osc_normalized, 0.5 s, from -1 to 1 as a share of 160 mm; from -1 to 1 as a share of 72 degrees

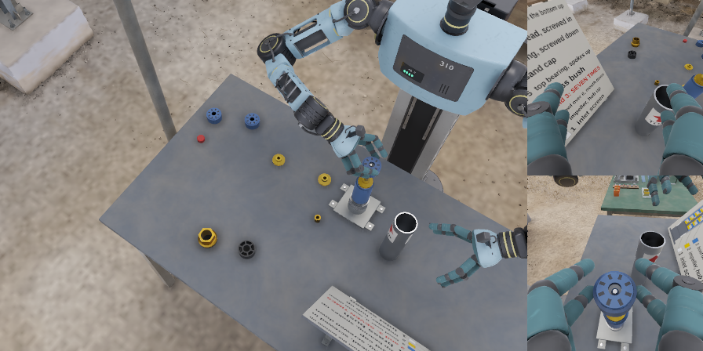R 376 8 292, -12 86 -50, 99 13 0, 45, tips 19 -31 131, 19 30 131, -19 31 131, -19 -31 131. L 502 262 302, 50 -71 -50, -82 -57 0, 112, tips 19 66 131, 19 -66 131, -19 -66 131, -19 66 131. Base. Camera 1036 175 1477, -35 -29 -89, -59 81 -3

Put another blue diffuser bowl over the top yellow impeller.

[-0.002, -0.003, -0.412, 0.000, 0.000, 0.000, 0.20, 0.000, 0.000, 0.000, 0.000, 0.000, 0.000, 0.000, 0.000, 0.006, 0.000, 0.000, 0.000, 0.000, 0.000, 0.000, 0.000, 0.000, 0.000, -1.00, 0.000, 0.000, 0.000, 0.000, 0.000, 0.000, 0.000, 0.000, 0.000, 0.000, 0.000, 0.000, 0.000, 0.000, 0.000]
